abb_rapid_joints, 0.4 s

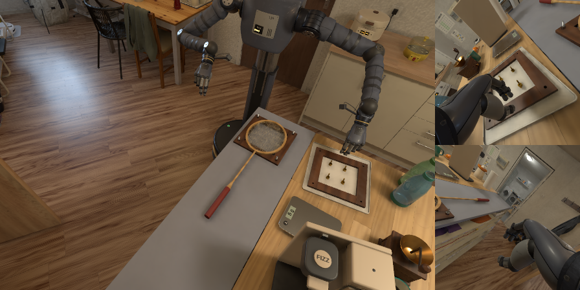R joints 27 44 -46 129 9 -66 50, 509 -130 163, 36 10 -93, 90 24 38, 42, tips 15 18 124, 24 75 126, 6 75 126, -10 40 66, -22 39 59. L joints -44 73 26 90 82 -32 -6, 425 597 69, 5 0 -100, -100 -8 -5, 15, tips 15 -32 125, 24 -63 125, 6 -62 125, -10 -40 66, -21 -39 59. Torso joints 835. Base. Camera 1412 364 967, -59 -26 -76, -47 88 7
T_ROB_R: MoveAbsJ [26.9,44.4,-46.1,129.5,9.5,-66.2,49.8], vmax, fine, tool0;
T_ROB_R: g_MoveTo 41.9;
T_ROB_R: Set_thumb [15.1,18.3,124.3];
T_ROB_R: Set_index [23.8,74.9,125.5];
T_ROB_R: Set_middle [6.3,75.5,125.9];
T_ROB_R: Set_ring [-9.9,39.9,66.1];
T_ROB_R: Set_little [-21.7,39.4,59.3];
T_ROB_L: MoveAbsJ [-44.0,73.3,26.3,89.8,81.6,-31.5,-6.1], vmax, fine, tool0;
T_ROB_L: g_MoveTo 15.2;
T_ROB_L: Set_thumb [14.9,-32.5,124.8];
T_ROB_L: Set_index [23.6,-63.0,125.4];
T_ROB_L: Set_middle [6.2,-62.4,125.3];
T_ROB_L: Set_ring [-10.3,-40.1,65.8];
T_ROB_L: Set_little [-21.3,-38.9,59.4];
Set_torso [835.4];
Set_base [0.0,0.0,0.0];

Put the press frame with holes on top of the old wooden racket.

T_ROB_R: Set_thumb [15.1,17.9,124.3];
T_ROB_R: Set_index [23.8,75.5,125.5];
T_ROB_R: Set_ring [-9.9,39.9,66.2];
T_ROB_R: Set_little [-21.5,39.4,59.3];
T_ROB_L: MoveAbsJ [-42.4,75.2,23.4,87.9,83.5,-31.2,-6.8], vmax, fine, tool0;
T_ROB_L: g_MoveTo 46.1;
T_ROB_L: Set_thumb [14.9,-16.1,124.6];
T_ROB_L: Set_index [23.6,-77.0,125.4];
T_ROB_L: Set_middle [6.2,-77.4,125.3];
T_ROB_L: Set_ring [-10.4,-40.4,65.5];
T_ROB_L: Set_little [-21.0,-39.0,59.5];
